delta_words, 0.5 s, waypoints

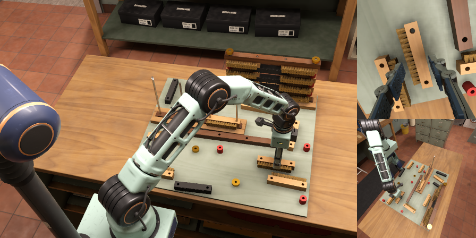R 230 1244 836, -1 100 -1, 28 1 96, 49. Base. Camera 2131, -8 76 65, 99 11 0

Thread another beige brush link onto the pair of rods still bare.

R down 23 tipaway 0 B500500500
